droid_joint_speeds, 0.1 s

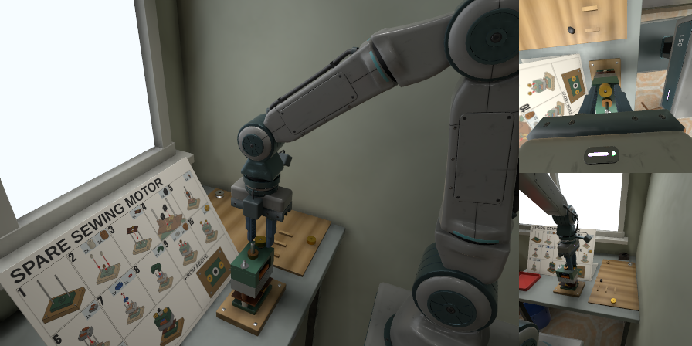R joints 6 3 5 126 -1 51 91, 412 -5 159, 0 0 -100, -100 3 0, 31. Torso joints 447. Base. Camera 173 511 626, 37 -79 -48, -90 -43 1

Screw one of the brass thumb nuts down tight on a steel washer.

[0.05, 0.00, 0.05, 0.01, 0.00, -0.01, -1.92, 0.72, 0.000, 0.000, 0.000, 0.00]
